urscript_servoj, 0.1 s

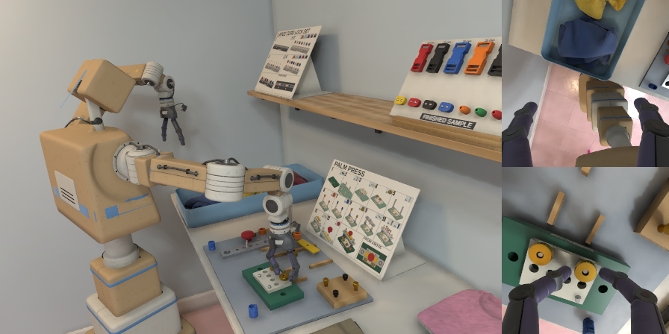R joints 91 84 -106 98 -74 -2 -168, 277 -545 823, 0 0 -100, 4 -100 0, 37, tips 0 -27 146, 0 26 146. L joints 143 12 -115 90 -79 50 -109, 377 160 1132, 0 0 -100, 0 -100 0, 126, tips 0 75 146, 0 -74 147. Torso joints 482. Base. Camera -433 -1287 1497, 61 73 -30, 74 -67 -10
servoj([1.5875, 1.4598, -1.8430, 1.7091, -1.2931, -0.0418, -2.9403]) # right
rq_move(181) # right
set_thumb([0.000, -0.027, 0.146]) # right
set_index([0.000, 0.026, 0.146]) # right
servoj([2.4978, 0.2031, -2.0120, 1.5645, -1.3856, 0.8762, -1.9003]) # left
rq_move(0) # left
set_thumb([0.000, 0.075, 0.146]) # left
set_index([0.000, -0.074, 0.147]) # left
set_torso([0.482])
set_base([0.000, 0.000, 0.0000])

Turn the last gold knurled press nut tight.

servoj([1.5864, 1.4591, -1.8423, 1.7053, -1.2932, -0.0400, -2.9492]) # right
rq_move(180) # right
